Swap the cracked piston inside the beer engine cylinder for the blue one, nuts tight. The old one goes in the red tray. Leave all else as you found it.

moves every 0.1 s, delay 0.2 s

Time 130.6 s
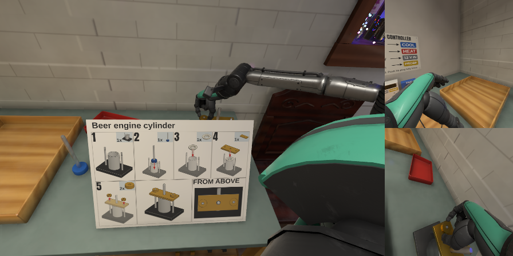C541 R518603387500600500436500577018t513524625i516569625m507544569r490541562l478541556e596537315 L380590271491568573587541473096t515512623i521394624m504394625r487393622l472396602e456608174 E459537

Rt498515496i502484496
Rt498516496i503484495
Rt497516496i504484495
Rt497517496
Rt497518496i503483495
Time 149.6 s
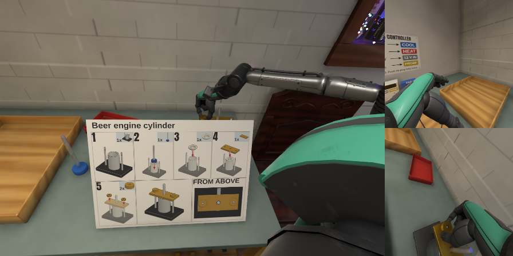C541 R518603387500600500436500577013t515528625i515566626m506545575r490541567l479540560e596537315 L380590271491568573587541473096t515512623i521394624m504394625r487393622l472396602e456608174 E459537

Rt495513498i505489497
Rt495514498i505488497
Rt496515498i504488497
Rt498515498i503487497
Rt500515498
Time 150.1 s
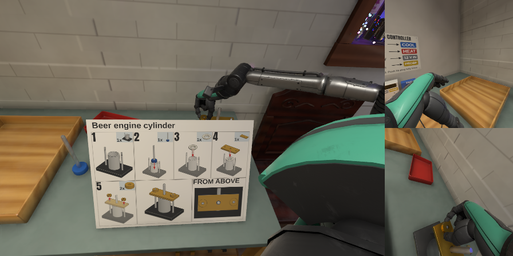C541 R518601391500600500436500577008t505531625i524562626m506545575r490541567l479540560e596535318 L380588275491568573587541473096t515512623i521394624m504394625r487393622l472396602e456606178 E459537

Rt496503499i504498500
Rt496500499i505501500
Rt495499499i505503500
Rt498496500i501505500
Rt506492501i494508500
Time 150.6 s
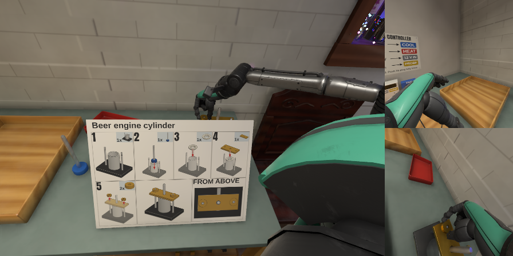C541 R518601391500600500436500577004t498533624i531560625m506545575r490541567l479540560e596535318 L380588276491568573587541473096t515512623i521394624m504394625r487393622l472396602e456606178 E459537

Rt514491501i487508500
Rt517493500i484506500
Rt513498500i489501500
Rt507505499i495495499
Rt502511498i500489498
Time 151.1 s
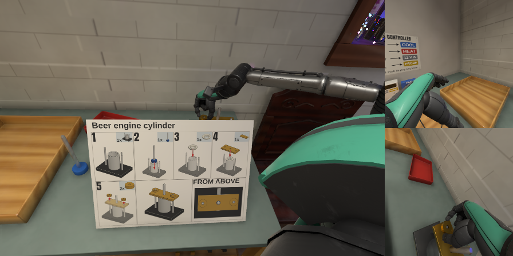C541 R518603387500600500436500577018t512525625i518570626m506545575r490541567l479540560e596537315 L380590271491568573587541473096t515512623i521394624m504394625r487393622l472396602e456608174 E459537

Rt501513498i501487498
Rt497511498
Ri502490498
Rt496511497i504490497
Rt495512498i505490497
